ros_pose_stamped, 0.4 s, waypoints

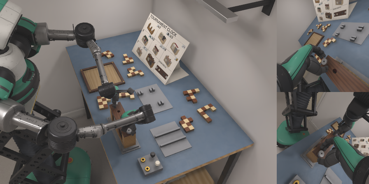R 514 -126 134, 0 0 -100, -61 79 0, 36, tips 15 22 125, 24 72 125, 6 72 125, -10 40 66, -21 39 60. L 449 51 136, 0 1 -100, -7 -100 -1, 35, tips 15 -22 124, 24 -72 125, 7 -72 126, -10 -40 66, -21 -39 59. Base. Camera 520 -858 1096, 4 71 -70, 100 -5 0
right_pose: {position: {x: 0.5135, y: -0.1257, z: 0.1343}, orientation: {x: -0.323, y: 0.946, z: 0.001, w: 0.001}}
right_gripper: {position: 0.0355}
right_thumb: {thumb_x: 0.0148, thumb_y: 0.0216, thumb_z: 0.1246}
right_index: {index_x: 0.0237, index_y: 0.0722, index_z: 0.1250}
right_middle: {middle_x: 0.0062, middle_y: 0.0721, middle_z: 0.1252}
right_ring: {ring_x: -0.0098, ring_y: 0.0405, ring_z: 0.0657}
right_little: {little_x: -0.0210, little_y: 0.0386, little_z: 0.0600}
left_pose: {position: {x: 0.4485, y: 0.0508, z: 0.1364}, orientation: {x: -0.999, y: 0.035, z: 0.002, w: 0.004}}
left_gripper: {position: 0.0349}
left_thumb: {thumb_x: 0.0148, thumb_y: -0.0219, thumb_z: 0.1244}
left_index: {index_x: 0.0238, index_y: -0.0717, index_z: 0.1254}
left_middle: {middle_x: 0.0066, middle_y: -0.0719, middle_z: 0.1255}
left_ring: {ring_x: -0.0100, ring_y: -0.0404, ring_z: 0.0658}
left_little: {little_x: -0.0215, little_y: -0.0393, little_z: 0.0593}
base: {forward: 0.0000, left: 0.0000, turn_left: 0.000}

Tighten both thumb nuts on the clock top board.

right_pose: {position: {x: 0.5137, y: -0.1258, z: 0.1345}, orientation: {x: -0.322, y: 0.947, z: 0.001, w: 0.001}}
right_gripper: {position: 0.0246}
right_thumb: {thumb_x: 0.0148, thumb_y: 0.0276, thumb_z: 0.1246}
right_index: {index_x: 0.0237, index_y: 0.0682, index_z: 0.1250}
right_middle: {middle_x: 0.0062, middle_y: 0.0671, middle_z: 0.1252}
right_ring: {ring_x: -0.0099, ring_y: 0.0405, ring_z: 0.0655}
right_little: {little_x: -0.0211, little_y: 0.0392, little_z: 0.0597}
left_pose: {position: {x: 0.4490, y: 0.0512, z: 0.1360}, orientation: {x: -0.999, y: 0.040, z: -0.002, w: 0.004}}
left_gripper: {position: 0.0240}
left_thumb: {thumb_x: 0.0148, thumb_y: -0.0269, thumb_z: 0.1244}
left_index: {index_x: 0.0238, index_y: -0.0667, index_z: 0.1254}
left_middle: {middle_x: 0.0066, middle_y: -0.0659, middle_z: 0.1255}
left_ring: {ring_x: -0.0101, ring_y: -0.0404, ring_z: 0.0659}
left_little: {little_x: -0.0209, little_y: -0.0395, little_z: 0.0594}
base: {forward: 0.0001, left: 0.0000, turn_left: 0.000}
